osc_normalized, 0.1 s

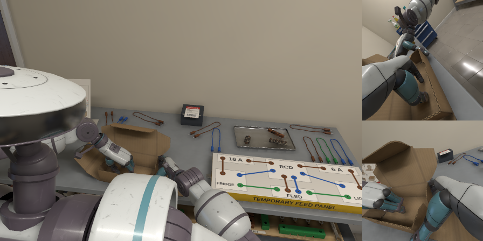R 651 -64 886, 9 79 -60, 99 -11 1, 119, tips 20 -23 146, 29 146 142, 6 137 152. L 650 51 884, 22 -3 -97, 8 100 -1, 17, tips 20 -31 153, 23 -85 154, 9 -54 91. Base. Camera -223 -279 1711, 85 9 -53, 12 -99 3

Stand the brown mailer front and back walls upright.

[0.000, 0.000, 0.000, 0.000, 0.000, 0.000, -0.93, 0.000, 0.029, 0.007, 0.000, -0.019, 0.005, 0.002, -0.016, 0.003, 0.000, 0.000, 0.000, 0.000, 0.000, 0.000, 0.66, 0.000, 0.000, 0.000, 0.000, 0.000, 0.000, 0.000, 0.000, 0.000, 0.000, 0.000, 0.000]
